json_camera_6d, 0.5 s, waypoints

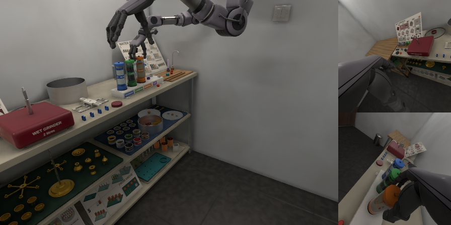R -189 -345 1306, 3 90 44, -69 34 -64, 72, tips 15 3 124, 24 90 125, 5 90 125, -11 40 66, -27 38 59. L -110 -212 620, 3 90 42, 94 -17 30, 96, tips 15 12 123, 26 -105 124, 5 -106 125, -16 -106 122, -40 -102 103. Base. Camera 1252, -3 -91 -42
{"right": {"position": [-0.189, -0.345, 1.306], "rotation": [0.723, 0.283, -0.630, -0.690, 0.338, -0.640], "gripper": 0.072, "thumb": [0.015, 0.003, 0.124], "index": [0.024, 0.090, 0.125], "middle": [0.005, 0.090, 0.125], "ring": [-0.011, 0.040, 0.066], "little": [-0.027, 0.038, 0.059]}, "left": {"position": [-0.110, -0.212, 0.620], "rotation": [-0.346, -0.389, 0.854, 0.938, -0.174, 0.301], "gripper": 0.096, "thumb": [0.015, 0.012, 0.123], "index": [0.026, -0.105, 0.124], "middle": [0.005, -0.106, 0.125], "ring": [-0.016, -0.106, 0.122], "little": [-0.040, -0.102, 0.103]}, "base": [0.000, 0.000, 0.000]}

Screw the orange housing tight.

{"right": {"position": [-0.189, -0.347, 1.304], "rotation": [0.989, -0.092, 0.113, 0.141, 0.414, -0.899], "gripper": 0.063, "thumb": [0.015, 0.009, 0.124], "index": [0.023, 0.084, 0.125], "middle": [0.005, 0.085, 0.125], "ring": [-0.011, 0.040, 0.066], "little": [-0.027, 0.038, 0.058]}, "left": {"position": [-0.111, -0.212, 0.620], "rotation": [-0.346, -0.389, 0.854, 0.938, -0.174, 0.301], "gripper": 0.096, "thumb": [0.015, 0.012, 0.123], "index": [0.026, -0.105, 0.124], "middle": [0.005, -0.106, 0.125], "ring": [-0.016, -0.106, 0.122], "little": [-0.040, -0.102, 0.103]}, "base": [0.000, 0.000, 0.000]}
